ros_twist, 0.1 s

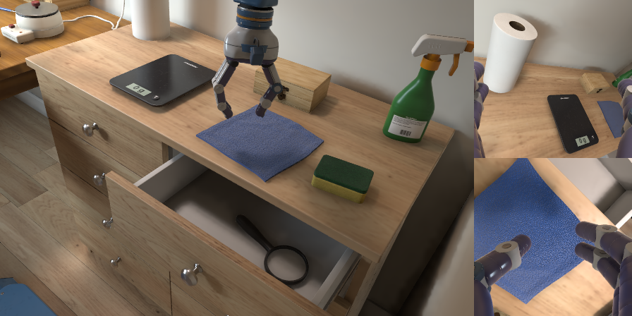R 605 -340 93, -14 -8 -99, -69 72 4, 43, tips 0 -31 146, 12 30 147, -12 30 147. L 629 233 313, 83 -48 -29, -34 -84 42, 126, tips 0 75 146, 12 -74 147, -12 -74 147. Camera 79 -685 478, 65 43 -62, 60 -80 7

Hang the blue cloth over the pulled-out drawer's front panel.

right_twist: {linear: {x: 0.002, y: -0.006, z: -0.021}, angular: {x: -0.52, y: 0.10, z: 1.27}}
right_gripper: {position: 0.043}
right_thumb: {thumb_x: 0.000, thumb_y: 0.000, thumb_z: 0.000}
right_index: {index_x: 0.000, index_y: 0.000, index_z: 0.000}
right_middle: {middle_x: 0.000, middle_y: 0.000, middle_z: 0.000}
left_twist: {linear: {x: 0.000, y: 0.000, z: 0.000}, angular: {x: 0.00, y: 0.00, z: 0.00}}
left_gripper: {position: 0.126}
left_thumb: {thumb_x: 0.000, thumb_y: 0.000, thumb_z: 0.000}
left_index: {index_x: 0.000, index_y: 0.000, index_z: 0.000}
left_middle: {middle_x: 0.000, middle_y: 0.000, middle_z: 0.000}
